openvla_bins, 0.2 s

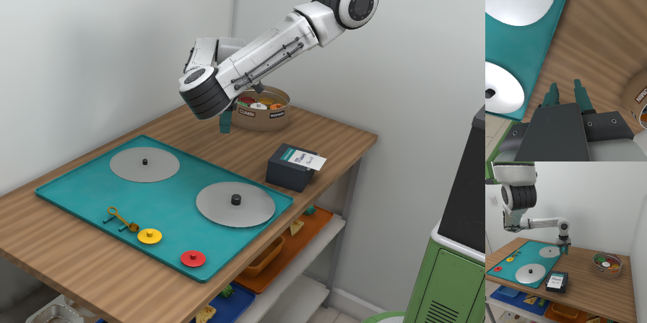R -52 -104 1729, -10 86 51, -7 -51 86, 32. Base. Camera 893, 10 -86 -50

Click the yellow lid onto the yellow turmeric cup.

114 145 96 128 128 128 88 128 128 128
